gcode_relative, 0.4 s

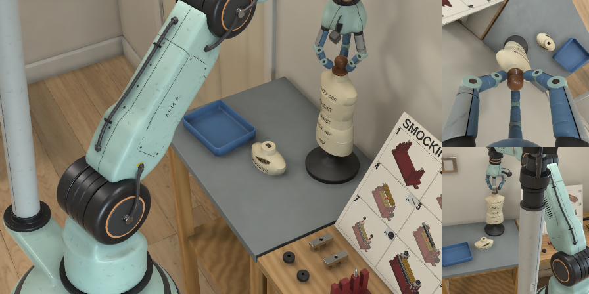R 589 51 307, 0 0 -100, -4 100 0, 33, tips 0 -24 146, 21 12 146, -21 12 146. Base. Camera -376 -808 1206, 44 60 -67, 78 -62 -4

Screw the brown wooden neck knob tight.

G91 G1 X0.1 Y-0.1 Z0.6 A0.2 B0.0 C44.2 S22.3
M100 (thumb) 0.0 3.4 0.0
M100 (index) -4.1 -2.0 0.0
M100 (middle) 7.3 -5.0 0.1
